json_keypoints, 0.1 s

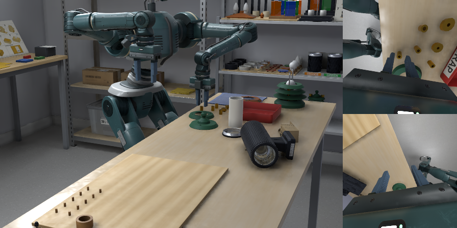R 444 -408 988, 0 0 -100, -99 -17 0, 61. L 303 54 786, -1 0 -100, 98 21 -1, 28. Base. Camera 1691 -1503 1311, -69 67 -27, 70 71 -1
{"right": {"points": [443.8, -408.1, 1108.1, 483.3, -401.8, 988.0, 403.8, -415.2, 988.2]}, "left": {"points": [304.5, 54.2, 906.0, 326.8, 59.7, 785.7, 279.5, 49.3, 786.2]}, "base": [0.0, 0.0, 0.000]}

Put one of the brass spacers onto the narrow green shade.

{"right": {"points": [443.7, -408.1, 1108.6, 483.3, -401.8, 988.6, 403.8, -415.2, 988.7]}, "left": {"points": [304.7, 53.9, 895.6, 327.1, 59.2, 775.4, 279.8, 48.9, 775.8]}, "base": [0.0, -0.1, 0.000]}
